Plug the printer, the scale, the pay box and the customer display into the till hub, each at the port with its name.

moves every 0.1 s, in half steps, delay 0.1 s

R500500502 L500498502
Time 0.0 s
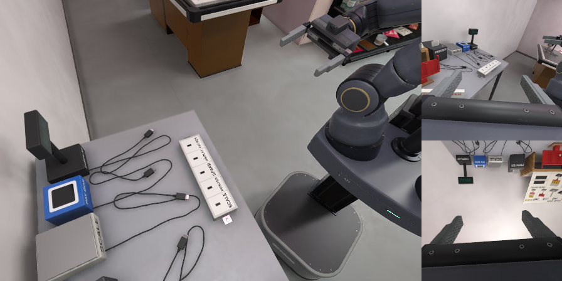C555 R560574366417522449553506415110e633516338 L599588246422516560558483580110e684523248

B504499500
B513498500
R498500500 B526495500
B538493500
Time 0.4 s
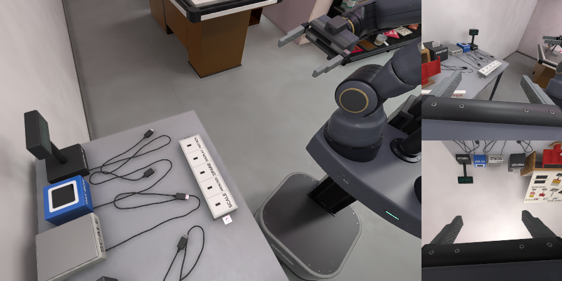C555 R556574363417521449553506415110e628516334 L595588243422516560558483580110e679523244

B548491500
L496502498 B554490500
B560489500
B560489499
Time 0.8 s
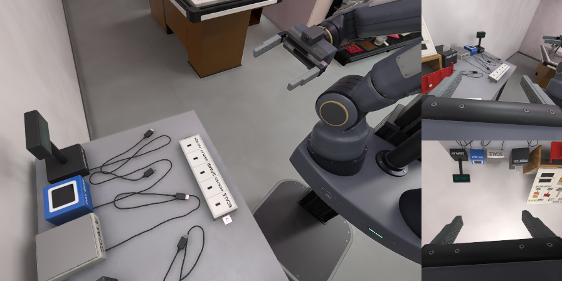C555 R535574349417522449553506416110e608516321 L574588229422516560558483580110e660523231

B558489499
B553490500
B548491500
B538493500
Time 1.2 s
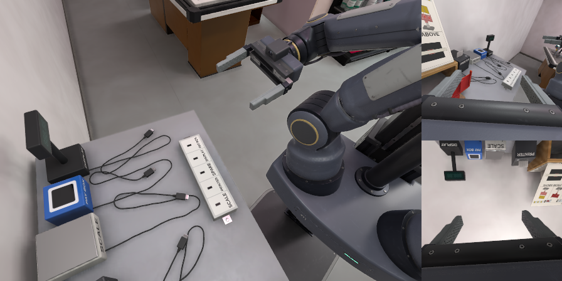C555 R515575335417522449553506415110e588516307 L554589215422516560558482580110e640523217

B526496500
B514498500
hold
hold
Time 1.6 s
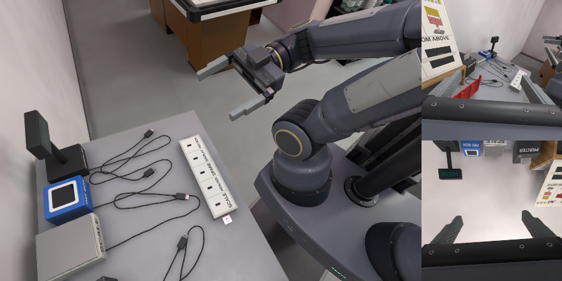C555 R509574331417522449553506415110e582516303 L548588211422516560558483580110e634522213

hold
hold
hold
hold
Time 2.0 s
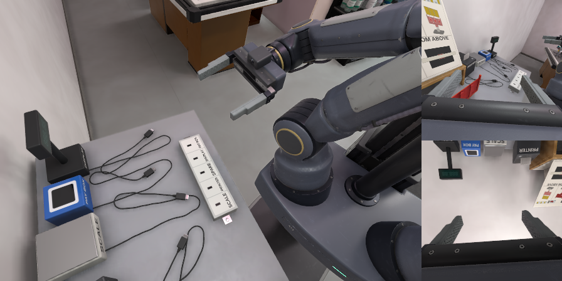C555 R509575331417522449553506415110e582516303 L548588211422516560558482580110e634523213

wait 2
R500502502500498498500
R500506500502494496500
R502512498503488492500
R502520496505484488500
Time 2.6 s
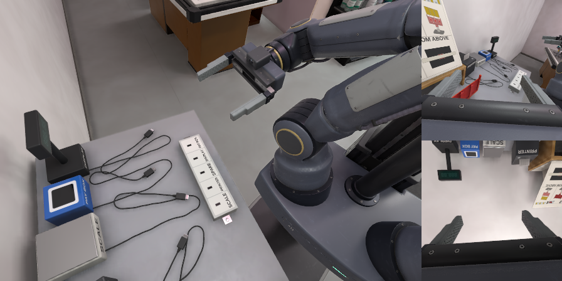C555 R509576331419524447556506417110e582516305 L548588211422516560558483580110e634523213

R502526494507478483500
R504530494509470481500
R508536493508464479500
R510540493510458477500e455484562
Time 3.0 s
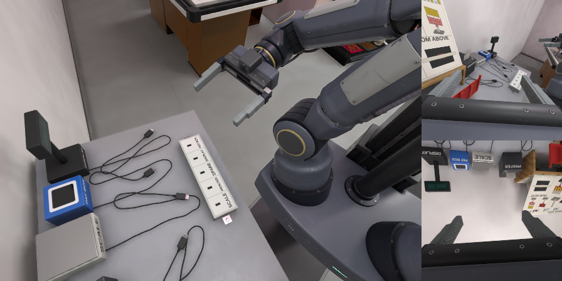C555 R510582329434537434571502430110e577512316 L548588211422516560558483580110e634523213

R512544493512452477500
R512544495512446477500
R512544499512442479500
R510546501513438481500
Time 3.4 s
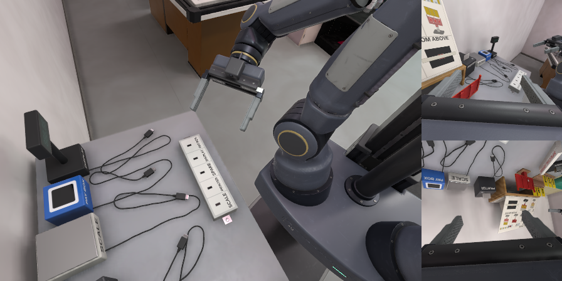C555 R512591328471552420592492462110e565510331 L548588211422516560558483580110e634523213

R508548503513434483500
R502548506511430487500
R496548506509428491500
R488548507506430496500
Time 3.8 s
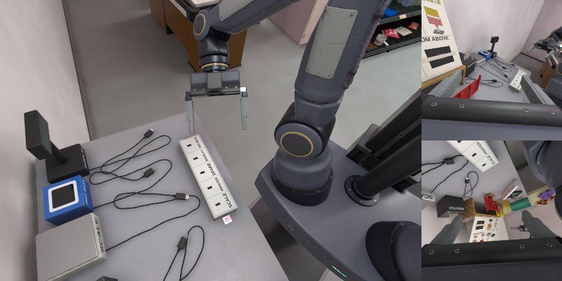C555 R513602329520560423598482512110e547513347 L548588212422516560558483580110e634523213

R480550504504430498500
R472554498502430502500e405546541
R465554493500434504500e410552533
R459554489499436508500e411556523
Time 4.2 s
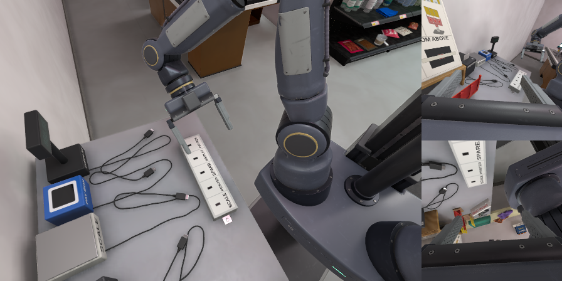C555 R507614329557561446578480559110e526524356 L548588212422516560558483580110e634523213

R456552479495440510500e417556510
R456550471493448511500e424556504
R457548467493454511500e432556497
R459546463493456511500e437556493
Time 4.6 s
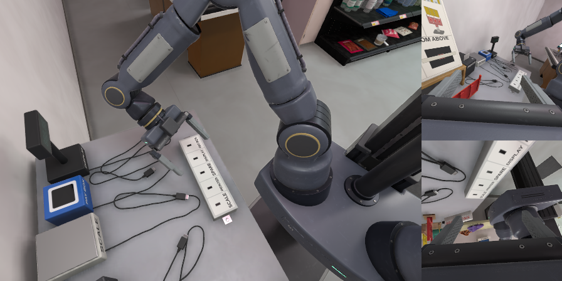C555 R497625324571564472546487588110e508536357 L548588212422516560558483580110e634522213

R463542461491462511500e445552488
R469536460491470511500e455546487
R475530464493474509500e463540487
R480526469495480508500e471534488
